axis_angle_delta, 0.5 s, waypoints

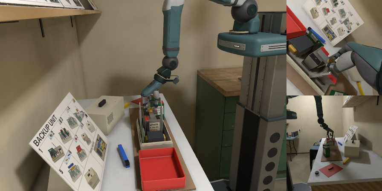R 534 20 143, -3 -2 -100, 100 4 -3, 6, tips 25 33 124, 15 63 126, 7 45 63. Camera 785 1007 587, -20 -92 -35, -97 23 -5

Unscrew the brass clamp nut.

position: 0.0 0.5 0.2; rotation: -0.54 -0.06 0.84 12.8; gripper: 0.0; thumb: -1.2 3.1 -1.5; index: 0.7 -3.4 -1.7; middle: 0.0 0.0 0.0
